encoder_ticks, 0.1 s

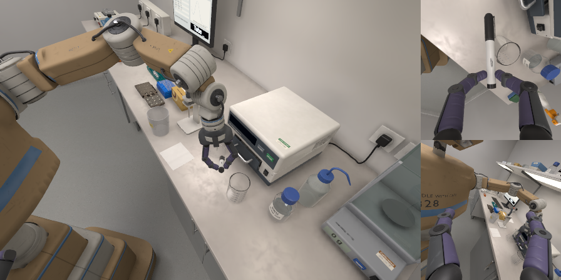R joints 92 39 -61 83 -52 73 132, 347 -94 443, -48 87 -7, 78 46 42, 126, tips 0 -74 146, 0 74 147. L joints 113 30 -115 65 -68 21 -38, 555 304 177, 25 -13 -96, 95 24 22, 12, tips 0 15 146, 0 -13 146. Torso joints 563. Camera 569 -56 679, -10 67 -74, 97 22 6
3089,2493,1350,2994,1460,2874,3554,126,0,-74,146,0,74,147,3336,2385,737,2789,1272,2285,1613,12,0,15,146,0,-13,146,563

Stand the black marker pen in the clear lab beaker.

3090,2493,1350,2994,1460,2875,3553,126,0,-74,146,0,74,147,3316,2433,798,2740,1314,2318,1674,0,0,7,143,0,-3,142,563
